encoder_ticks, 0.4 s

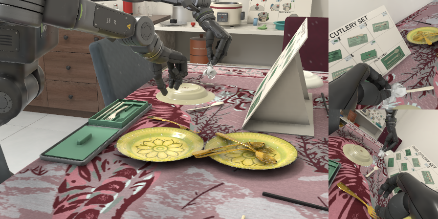R joints 113 64 -122 120 84 -23 5, 455 -168 878, 13 16 -98, 60 77 21, 24, tips 15 27 125, 24 66 126, 6 66 125, -10 41 66, -22 39 60. L joints 96 39 -97 81 101 -44 11, 598 111 888, -14 -25 -96, -85 53 -1, 0, tips 19 -40 126, 25 -51 126, 6 -43 124, -10 -43 56, -22 -42 51. Torso joints 229. Base. Camera 479 -1302 1197, -3 95 -32, 100 3 -1
3331,2781,665,3415,3005,1781,2104,24,15,27,125,24,66,126,6,66,125,-10,41,66,-22,39,60,3141,2490,950,2972,3192,1548,2178,0,19,-40,126,25,-51,126,6,-43,124,-10,-43,56,-22,-42,51,229,0,0,2048

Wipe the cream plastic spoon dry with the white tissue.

3335,2783,667,3418,3009,1777,2102,23,15,27,125,24,66,126,7,66,125,-10,41,66,-21,39,60,3134,2408,886,3009,3057,1598,2166,0,16,-52,122,22,-43,124,6,-42,123,-10,-43,56,-21,-41,51,228,0,0,2048
